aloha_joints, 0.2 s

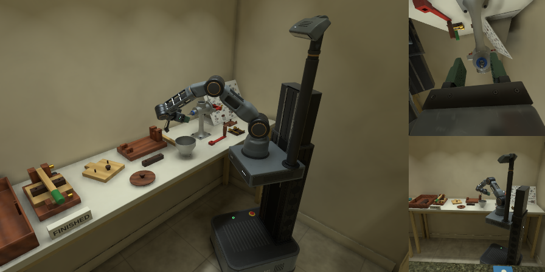R joints 26 44 81 -48 98 -43, 402 -318 176, -77 -45 -45, 51 -86 0, 50. Torso joints 512. Base. Camera 674 1051 745, -25 -86 -44, -96 28 2
[0.448, 0.766, 1.422, -0.844, 1.712, -0.752, 0.53, 0.512, 0.000, 0.000, 0.000]

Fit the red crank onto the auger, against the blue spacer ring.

[0.443, 0.667, 1.567, -0.737, 1.565, -0.721, 0.53, 0.512, 0.000, 0.000, 0.000]
